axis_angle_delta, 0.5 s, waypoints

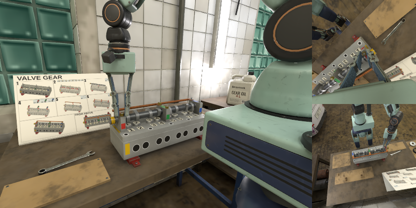R 396 218 999, 0 0 -100, 43 90 0, 19. Base. Camera -89 393 1159, 81 -52 -27, -53 -85 2

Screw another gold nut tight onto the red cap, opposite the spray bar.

position: 0.0 0.0 -0.1; rotation: 0.00 0.00 1.00 22.2; gripper: 0.0
base: 0.0 0.0 0.0
